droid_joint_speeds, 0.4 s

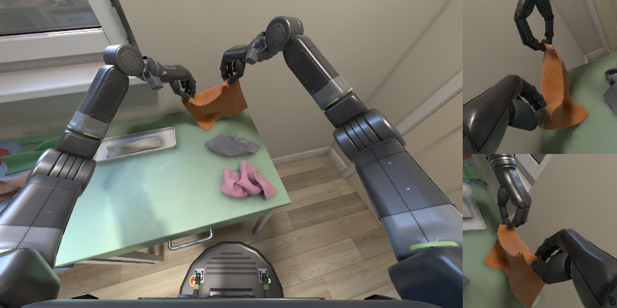R joints 83 14 -52 64 74 -63 -16, 669 6 973, 15 21 -97, 57 78 26, 3, tips 19 43 122, 21 60 125, 4 60 124, -13 57 122, -28 59 110. L joints 68 31 -36 79 69 -69 -22, 652 158 924, 19 -14 -97, -64 73 -23, 0, tips 14 -42 122, 21 -56 125, 4 -57 124, -13 -52 122, -28 -55 109. Torso joints 215. Base. Head 0 48. Camera 131 1 1290, 57 0 -82, 0 -100 0

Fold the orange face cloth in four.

[0.03, 0.00, 0.10, 0.06, 0.08, 0.01, -0.06, 1.00, 0.000, 0.000, 0.000, 0.001, -0.003, 0.001, 0.000, 0.000, 0.000, 0.000, 0.000, 0.000, 0.000, 0.000, 0.000, -0.04, 0.19, 0.15, 0.40, -0.11, -0.04, 0.51, 1.00, 0.000, 0.000, 0.000, 0.000, 0.000, 0.000, 0.000, 0.000, 0.000, 0.000, 0.000, 0.000, 0.000, 0.000, 0.000, 0.000, 0.000, 0.000, 0.000, 0.00, 0.00]
